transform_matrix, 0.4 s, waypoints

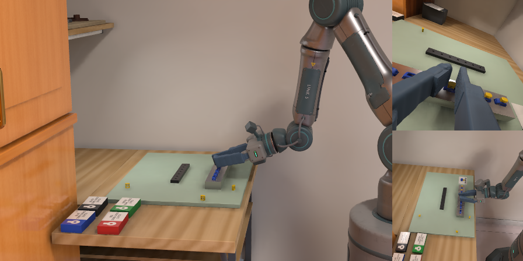R 584 -81 62, 91 24 -33, 28 -96 8, 12. Base. Camera -192 1583 536, 44 -87 -21, -89 -45 -1
matrix: 0.292 0.281 0.914 0.584 0.161 -0.957 0.243 -0.081 0.943 0.076 -0.325 0.062; gripper: 0.012
base: 0.000 0.000 0.000

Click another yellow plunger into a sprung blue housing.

matrix: 0.384 0.295 0.875 0.586 0.141 -0.955 0.260 -0.082 0.913 0.024 -0.408 0.059; gripper: 0.009
